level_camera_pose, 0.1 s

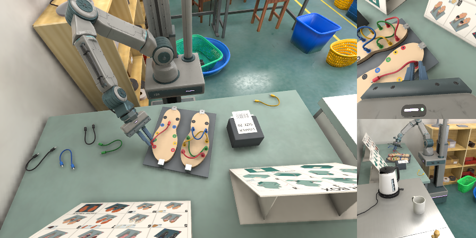R -168 639 336, 48 75 -45, -68 0 -73, 10. Camera 1516, -6 82 57, 100 8 0
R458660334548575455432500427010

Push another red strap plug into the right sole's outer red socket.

R458660334548575455432500427000
